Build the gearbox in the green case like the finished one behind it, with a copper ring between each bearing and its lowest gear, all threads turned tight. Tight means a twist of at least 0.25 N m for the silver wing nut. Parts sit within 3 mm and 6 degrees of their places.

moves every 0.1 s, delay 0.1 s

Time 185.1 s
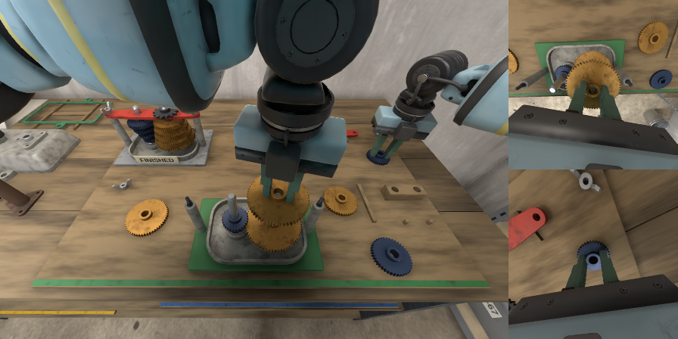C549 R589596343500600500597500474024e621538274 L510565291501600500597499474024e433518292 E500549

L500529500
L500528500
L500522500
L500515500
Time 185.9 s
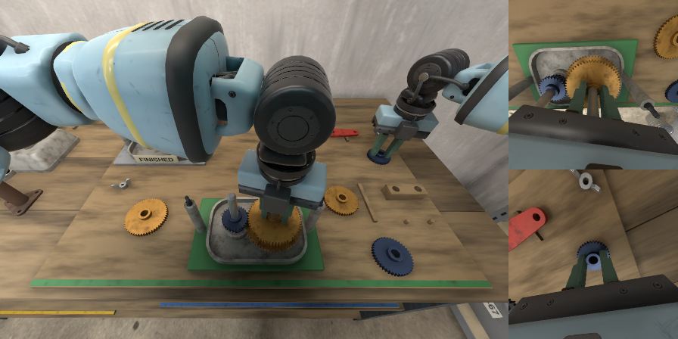C549 R589596343500600500597500474024e621538273 L510582291500600500597500474024e433525294 E500549

R500493500 L500500500500500500510
R498484498 L500499500500500500509
R486471492 L500497500
R472464485 L500493500
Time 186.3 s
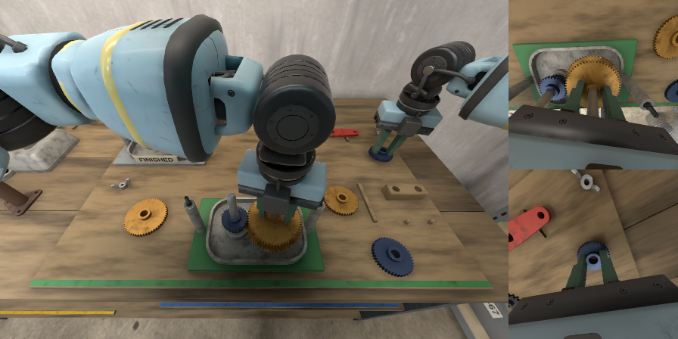C549 R588591342500600500597500474024e621537273 L510582290500600500597500474033e433525293 E500549

R461468479 L500483499
R454475474e493483503 L499472500
R452479472 L499459500
R451481472 L496450501
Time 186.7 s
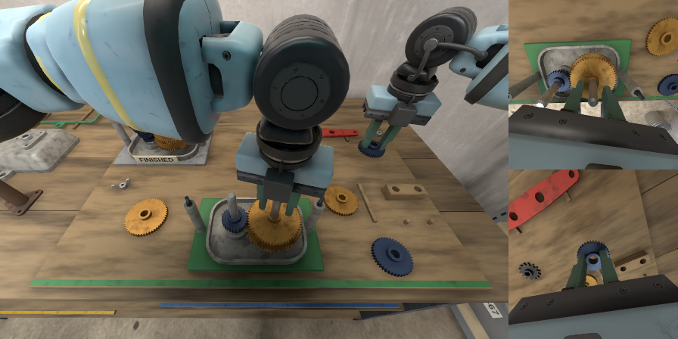C549 R570579333500600501597500474024e619530273 L509572291500600500597500474033e433522293 E500549

R450483472 L486449502500500501500
R451483473 L473456504
R450482472499500500500 L459472505e463488490
R450482472 L448490506
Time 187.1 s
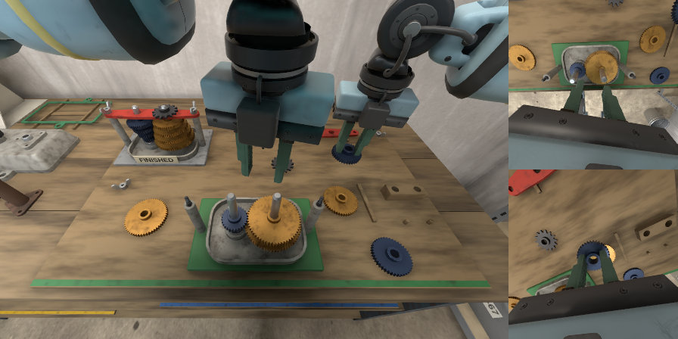C549 R548571321500600500597500474024e613525278 L501552292500600500597500474033e428513289 E500549

R449482472e469481513 L444503507
R451484473 L445511506
R451483473 L445514506
R450483472 L445514507
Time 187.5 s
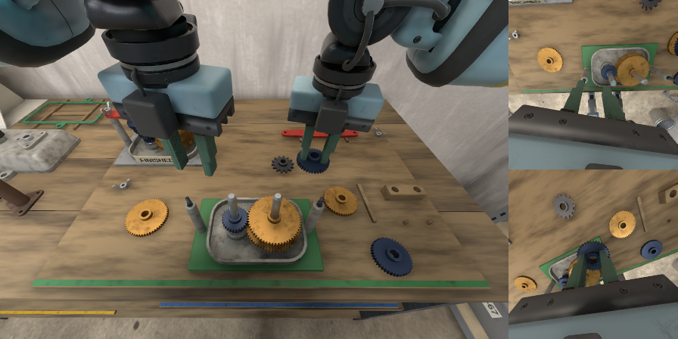C549 R526564309500600500597500474024e600518283 L477554294500600500597500474033e406516284 E500549

R450483473500500500500e459481507 L445514506
R450484472e456481505 L445514506e455516472
R452488473e457485503 L448513506e461514471
R456495475e459490502 L453511506e467514472
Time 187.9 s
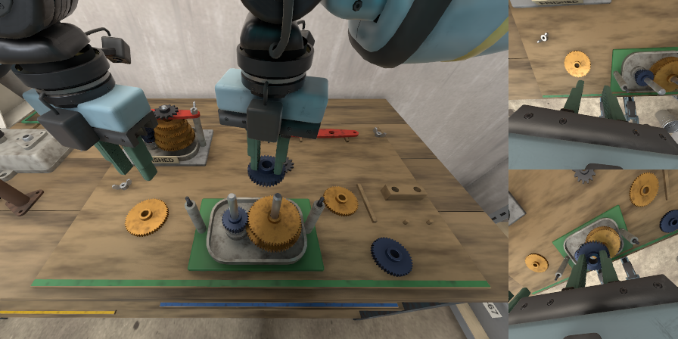C549 R504557297500600500597500474024e582511287 L453560297500600500597500474033e385525274 E500549

R471504483e473497502 L465509504
R486510492 L478505503
R496508498 L490502502
R500503500
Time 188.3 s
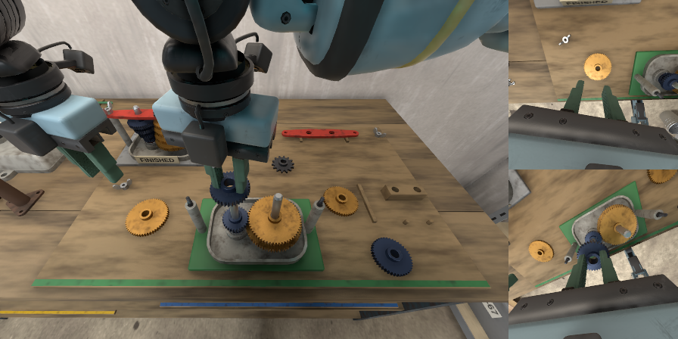C549 R492559290500600500597500474024e569508288 L439564299500600500597500474033e374529264 E500549

hold
hold
R500501501
R500503501
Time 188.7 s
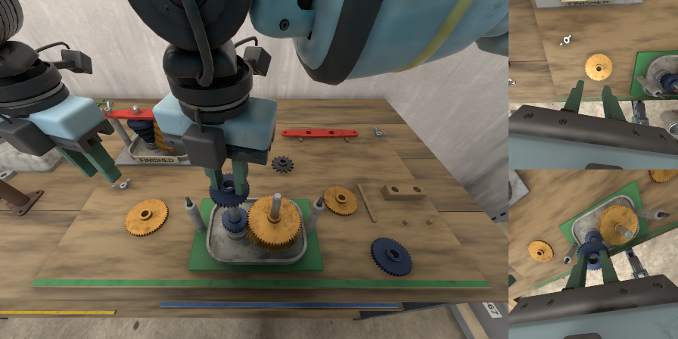C549 R492559291500600500597500474024e569509288 L439564299500600500597500474033e374530264 E500549

R500506500
R500508500
R501509500
R501509500
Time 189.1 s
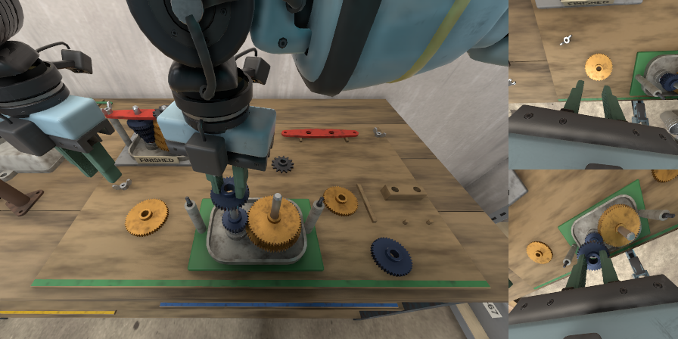C549 R492562291500600500597500474024e569510289 L439564299500600500597500474033e374530264 E500549

hold
R500501500
hold
hold
R500505500
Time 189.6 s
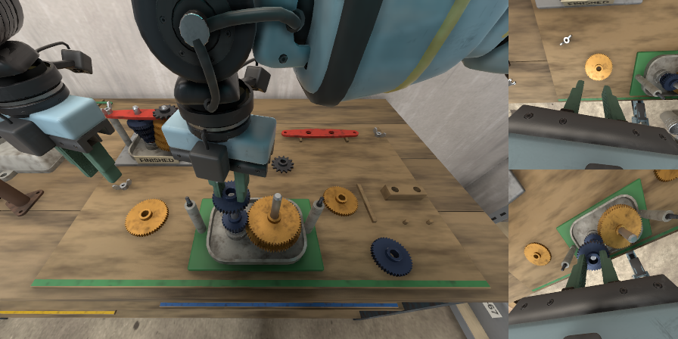C549 R493565291500600500597500474024e569511289 L439564299500600500597500474033e374530264 E500549

R500511500
R500519500
R500524500
R500522499
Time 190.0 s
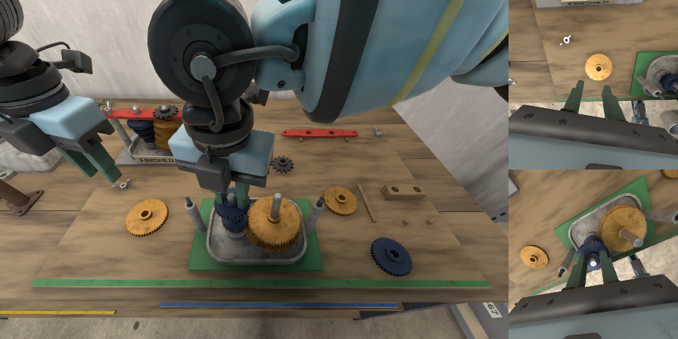C549 R493573291500600500597500474024e569516291 L439564299500600500597500474033e374530264 E500549

R500516499e499506502
R500511500e499503501
R500507500e499503501
R500503500e500500500
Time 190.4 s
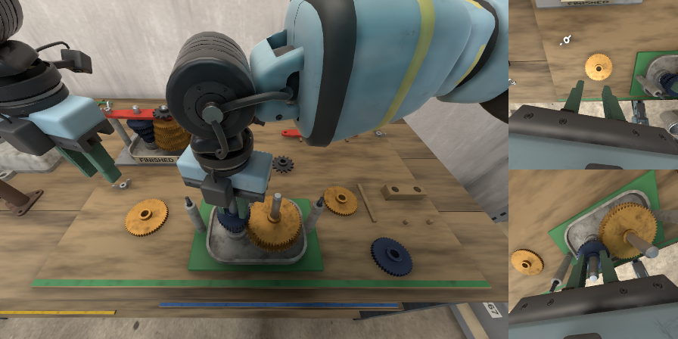C549 R492578291500600500597500474024e569517292 L439563299500600500597500474033e374530264 E500549

hold
hold
R500500500500500500510 L503506500
R500499500 L507514500
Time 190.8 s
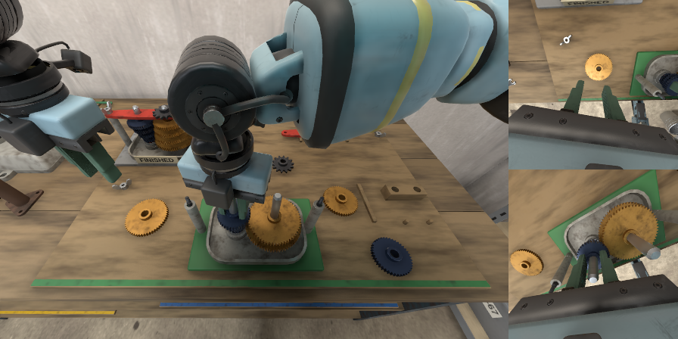C549 R493578291500600500597500474027e569517292 L439564299500600500597500474033e374530264 E500549

R500496500 L510528500
R500491500 L510539500
R500479500 L508544500
R501465500 L505542500500500499500
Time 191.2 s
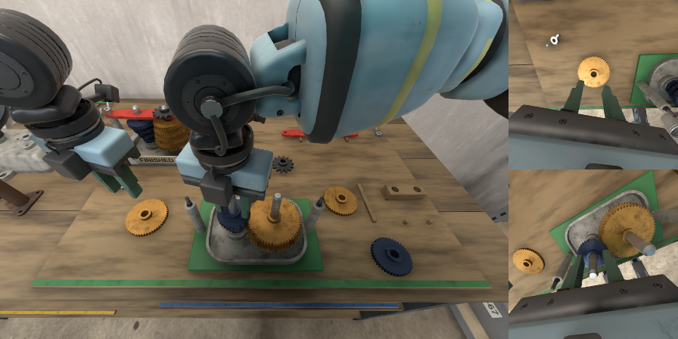C549 R493575291500600500597500474034e569516291 L443577299499600500597501474033e375534266 E500549

R508453499 L502531500e498511499
R518449498 L500520500
R536463494 L500509500
R551484492e548495487
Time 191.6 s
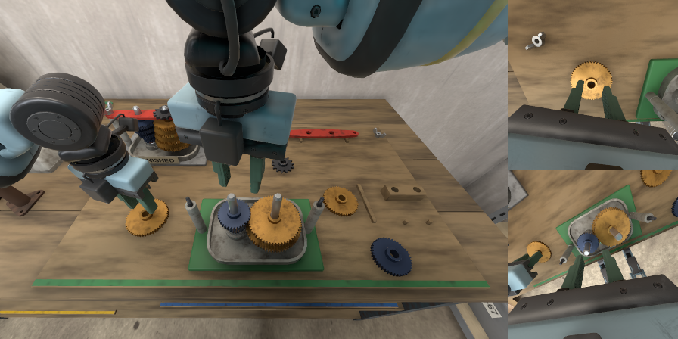C549 R498555290499600500597501474034e573509288 L444590299500600500597500474033e374540267 E500549

R558503492e555505486
R560515491e558513484
R559520490e557518481
R559521491e557522476
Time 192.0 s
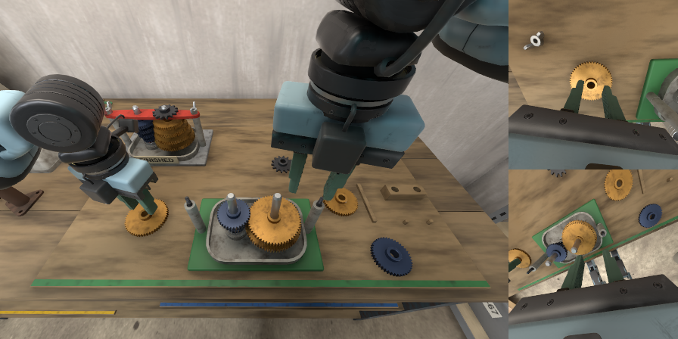C549 R523557286499600500597501474034e596510281 L443590299500600500597500474033e374540266 E500549

R559522491e556524470
R558523491e553526465
R555527491e548527461
R550533491
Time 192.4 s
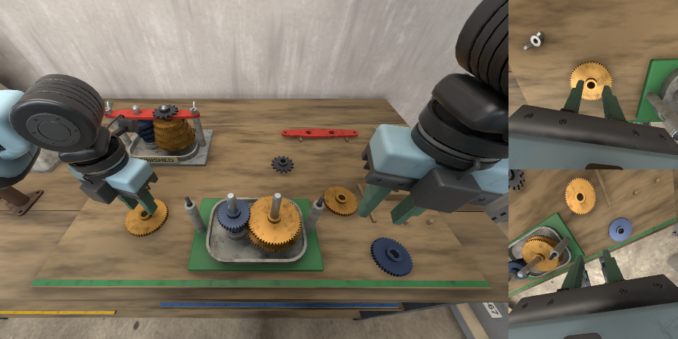C549 R549567282499600500597501474034e621520268 L443590299500600500597500474033e374540266 E500549

R540541494
R528546496
R514538497
R505526499
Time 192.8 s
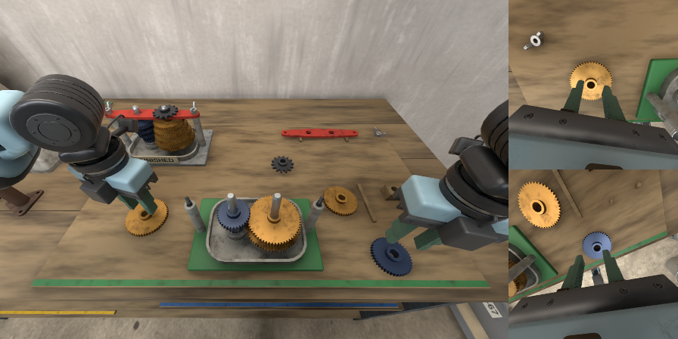C549 R565585279500600500597500474034e636534253 L443590299500600500597500474033e374540266 E500549

R501513500
hold
hold
hold
R500503499 L499503499
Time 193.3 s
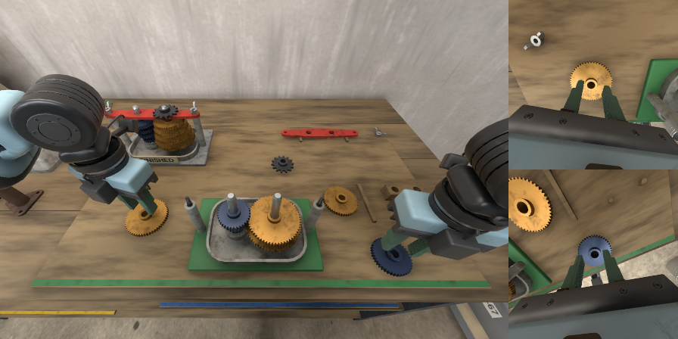C549 R565590279500600500597500474034e637537252 L443590299500600500597500474033e374540266 E500549

R501507498 L498507498
R501511498 L498511498
R500513499 L498513499
R500511499e502501499 L499512499
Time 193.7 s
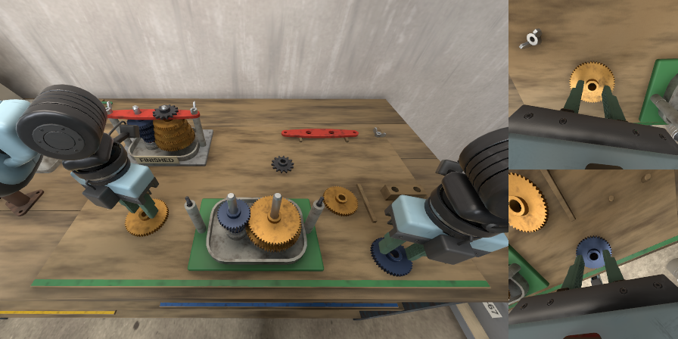C549 R566594278500600500597500474034e638539252 L443593298500600500597500474033e374542266 E500549

R500508500 L500509500
R500504500 L500504500
R500502500
hold
R500502500500500500466 L500501500500500500466
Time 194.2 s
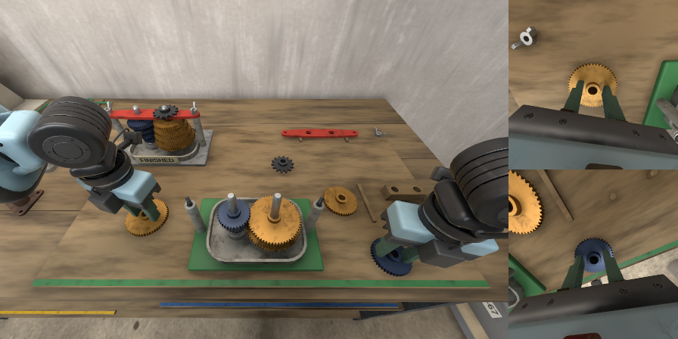C549 R566597278500600500597500474034e638539252 L443596298500600500597500474033e373543265 E500549

hold
hold
hold
hold
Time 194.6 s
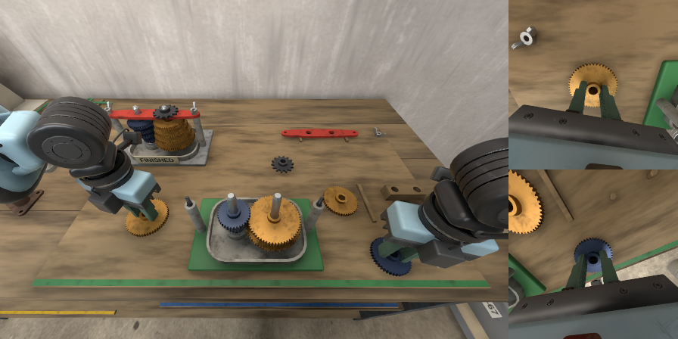C549 R566596278500600500597500474024e638539252 L443596298500600500597500474024e373543265 E500549

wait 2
L500492500
L500481500
L500463501
L501448501e503475502
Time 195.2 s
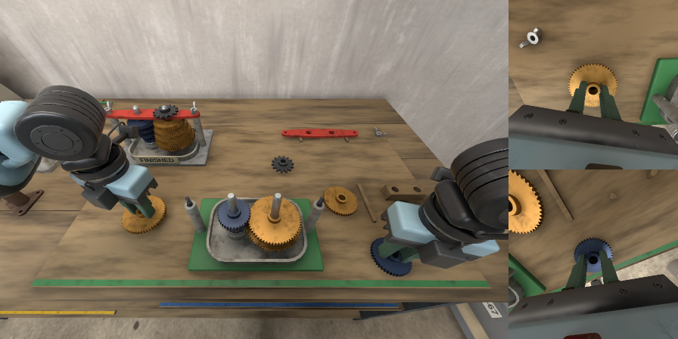C549 R566596278500600500597500474024e638539252 L442591298500600500597500474024e373542265 E500549

L504441501e507471504
L509441500500500501500e512473509
L523448498e522472517
L537458496e531473523
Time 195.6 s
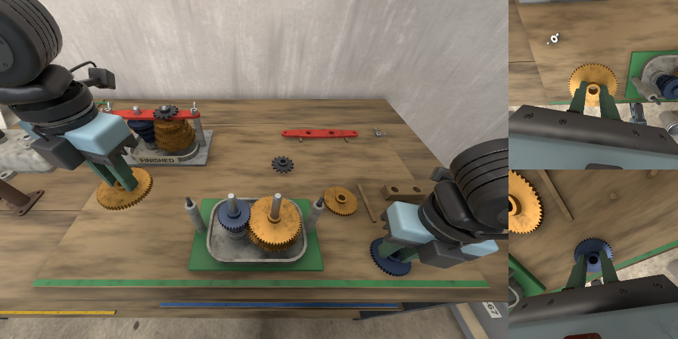C549 R566597278500600500597500474024e638539252 L446566298500600500597500474023e376531267 E500549

L549473495e538475526
L556487494
L560495493
L560499493
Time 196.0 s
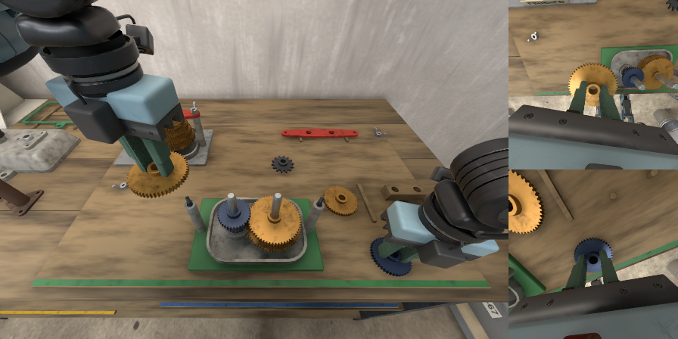C549 R566597278500600500597500474024e638539252 L468556295500600500597500474023e393521279 E500549

L560501492
L559501493e553491516
L558502493e555489511
L553503494e551492507
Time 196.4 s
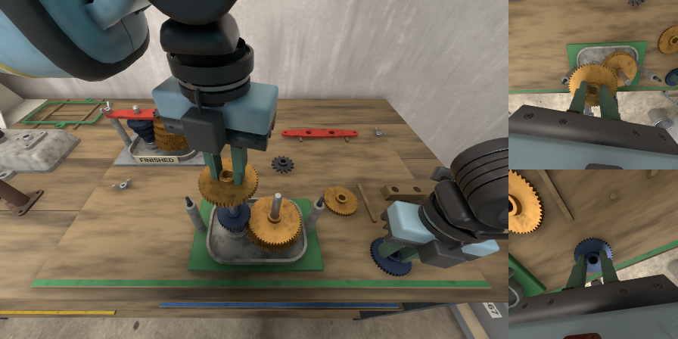C549 R566596278500600500597500474024e638539252 L497557292500600500597500474023e422515289 E500549

L540505496
L524505498
L510503500
hold
